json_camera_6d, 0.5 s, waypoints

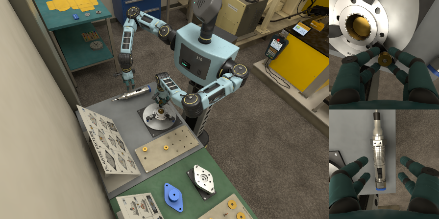R -247 -173 1323, -5 59 81, -43 -74 51, 59, tips 19 -38 131, 19 38 131, -19 37 131, -19 -38 131. L -23 -52 1296, -5 59 81, -79 -51 33, 14, tips 19 15 131, 19 -15 131, -19 -15 131, -19 15 131. Base. Camera 1079, 5 -59 -81
{"right": {"position": [-0.247, -0.173, 1.323], "rotation": [-0.902, 0.321, -0.288, -0.429, -0.744, 0.513], "gripper": 0.059, "thumb": [0.019, -0.038, 0.131], "index": [0.019, 0.038, 0.131], "middle": [-0.019, 0.037, 0.131], "ring": [-0.019, -0.038, 0.131]}, "left": {"position": [-0.023, -0.052, 1.296], "rotation": [-0.608, 0.623, -0.492, -0.793, -0.514, 0.328], "gripper": 0.014, "thumb": [0.019, 0.015, 0.131], "index": [0.019, -0.015, 0.131], "middle": [-0.019, -0.015, 0.131], "ring": [-0.019, 0.015, 0.131]}, "base": [0.000, 0.000, 0.000]}

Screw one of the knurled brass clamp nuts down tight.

{"right": {"position": [-0.247, -0.174, 1.323], "rotation": [-0.902, 0.320, -0.288, -0.428, -0.744, 0.513], "gripper": 0.059, "thumb": [0.018, -0.038, 0.131], "index": [0.019, 0.038, 0.131], "middle": [-0.019, 0.038, 0.131], "ring": [-0.019, -0.038, 0.131]}, "left": {"position": [-0.024, -0.051, 1.296], "rotation": [0.538, 0.697, -0.473, -0.841, 0.409, -0.353], "gripper": 0.014, "thumb": [0.019, 0.016, 0.131], "index": [0.019, -0.016, 0.131], "middle": [-0.019, -0.015, 0.131], "ring": [-0.019, 0.016, 0.131]}, "base": [0.000, 0.000, 0.000]}
